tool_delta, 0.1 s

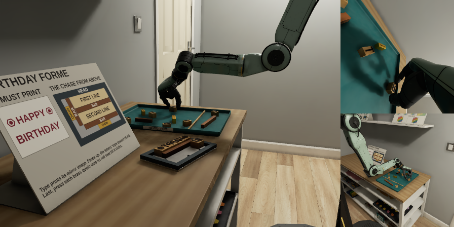R 11 309 1404, 25 88 40, -79 -4 61, 22, tips 19 27 149, 20 85 150, 8 52 90, -13 48 79. Base. Camera 349, 0 24 97, 100 0 0

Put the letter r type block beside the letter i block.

R504500507500500500500t500500500i500500500m500500500r500500500
